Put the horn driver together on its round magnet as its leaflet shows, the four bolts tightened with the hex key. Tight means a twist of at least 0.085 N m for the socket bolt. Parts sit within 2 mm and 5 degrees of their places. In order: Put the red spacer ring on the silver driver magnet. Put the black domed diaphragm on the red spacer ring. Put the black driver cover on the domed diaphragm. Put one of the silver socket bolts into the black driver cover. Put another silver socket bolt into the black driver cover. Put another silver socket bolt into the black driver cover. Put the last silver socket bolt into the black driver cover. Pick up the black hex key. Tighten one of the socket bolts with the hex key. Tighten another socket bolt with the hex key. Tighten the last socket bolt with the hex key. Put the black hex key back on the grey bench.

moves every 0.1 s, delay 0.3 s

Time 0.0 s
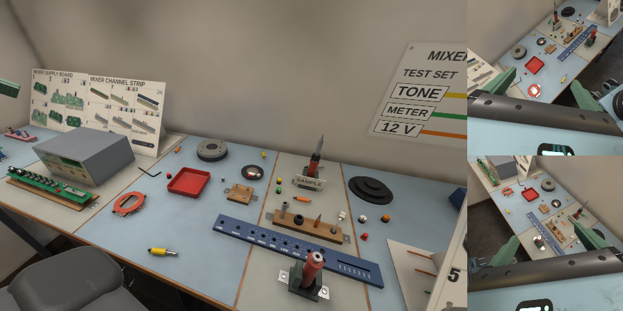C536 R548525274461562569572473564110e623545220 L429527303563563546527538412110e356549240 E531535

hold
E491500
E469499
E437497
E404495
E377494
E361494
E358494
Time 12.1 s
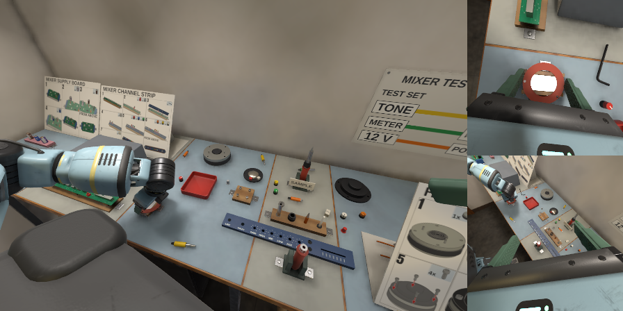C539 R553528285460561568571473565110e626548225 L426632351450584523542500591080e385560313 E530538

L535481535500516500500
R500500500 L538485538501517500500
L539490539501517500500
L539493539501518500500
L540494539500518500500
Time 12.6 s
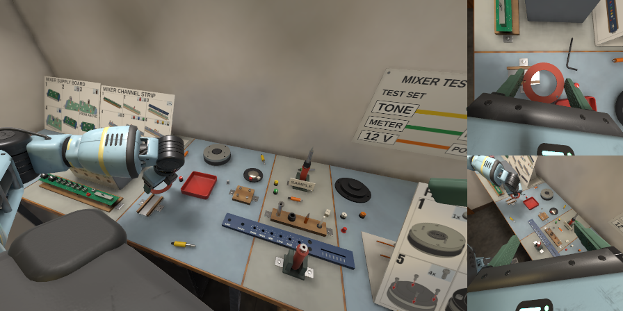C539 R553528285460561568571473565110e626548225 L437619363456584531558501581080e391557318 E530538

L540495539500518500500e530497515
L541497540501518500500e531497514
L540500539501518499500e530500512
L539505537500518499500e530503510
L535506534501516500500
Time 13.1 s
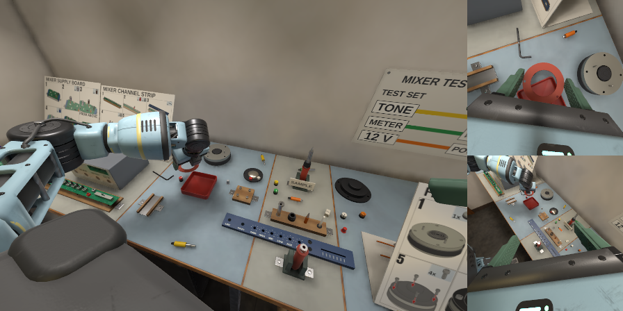C539 R552528285460561568571473565110e626548225 L459615384468584544582501558080e408557328 E530538

L530508529501514500500
L522508521501510500500
L514506514500507500500
L507503507
hold
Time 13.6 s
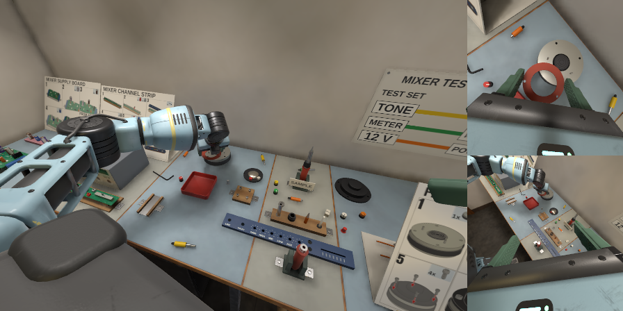C539 R553528285460561568571473565110e626548225 L478617402482584552595500533080e425559334 E530538

hold
hold
hold
L499502509
L498504518
L498505524
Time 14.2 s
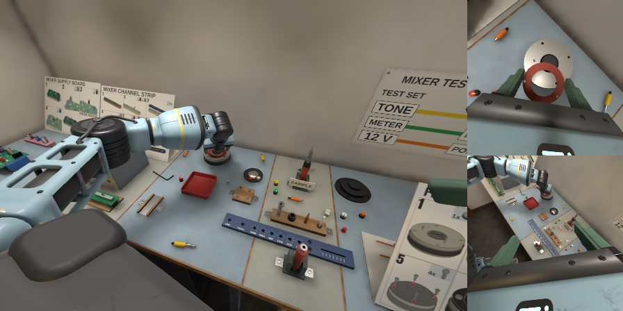C539 R553528285460561568571473565110e626548225 L484619407486584553597500524080e429560334 E530538

L497506526501501499500
L498507520
L498507512
L499504505
hold
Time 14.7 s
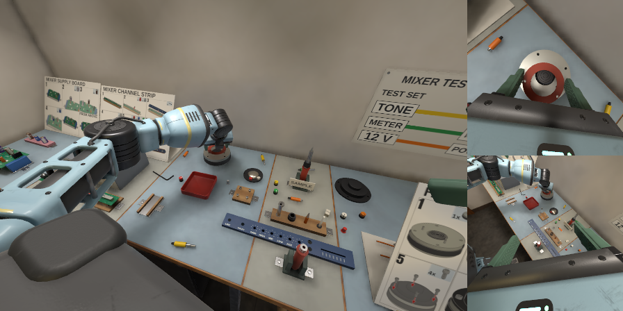C539 R553528285460561568571473565110e626548225 L483621417487584553597500524080e435561335 E530538

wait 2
L500500500
L501500500
L501501500
L500503500
L500504500
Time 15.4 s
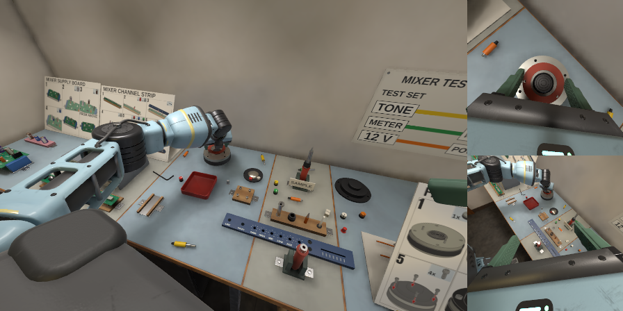C539 R553528285460561568571473565110e626548225 L482623420488583554597499524080e437563335 E530538

L500505500
L500505500
L500504500
L500504500
L500504500
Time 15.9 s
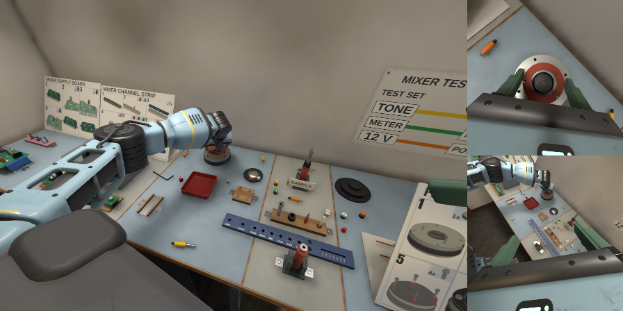C539 R553528285460561568571473565110e626548225 L483624420488583554597499524080e438563335 E530538

hold
hold
hold
L500500500499500501513
hold
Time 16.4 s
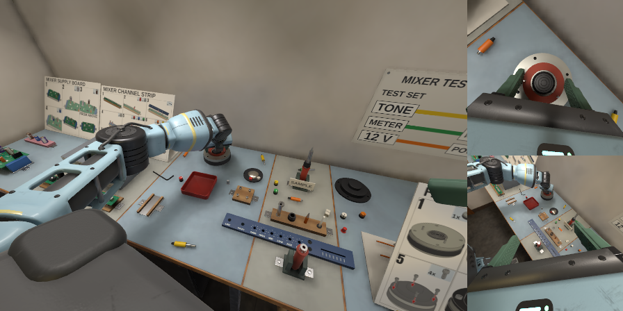C539 R553528285460561568571473565110e626548225 L483627420488583554597499524080e438564335 E530538

L500500500500500500500
L500501501
L500496500
L500488497
L502480492
L504477486e487485501
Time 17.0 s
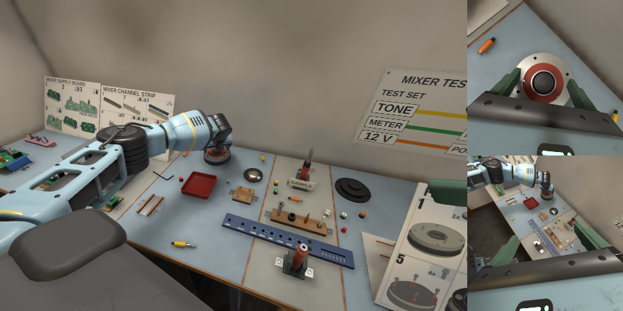C539 R553528285460561568571473565110e626548225 L483626420487584553597500524093e439564335 E530538

L504479484
L503484487
L502490492
L501496497
hold
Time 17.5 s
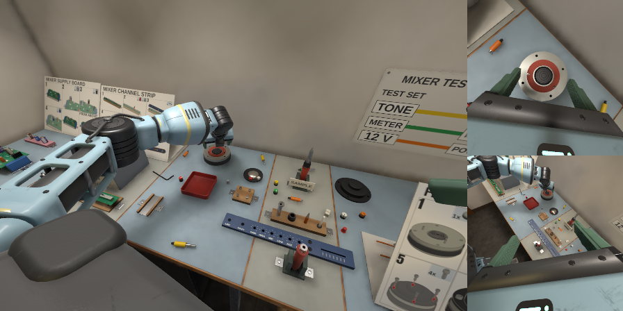C539 R552528285460561568571473565110e626548226 L484617414487583554597500524093e433559335 E530538

L500500500
hold
L496500497499501500511
L488499492497503500500
L477497487494505500500
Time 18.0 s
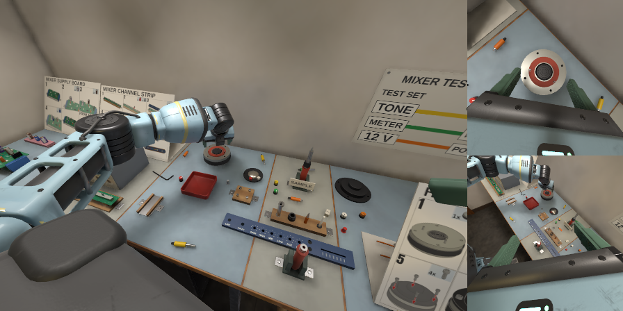C539 R552528285460561568571473565110e626548225 L484614412487584553597500524093e432557335 E530538

L469496482492506500500
L463496477490508500500
L459496474489509500500
L456495474489509500500
L456494473489510500500
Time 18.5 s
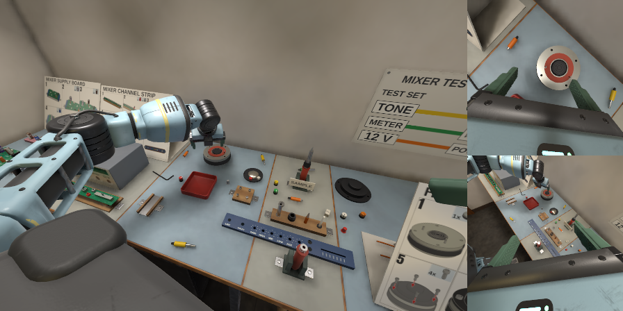C539 R552528285460561568571473565110e626548225 L473612405491588546599502515104e420556333 E530538

L456494473488510500500
L456494473488509500500
L456495473488509500500
L457495473488510500500
L459494474489509500500
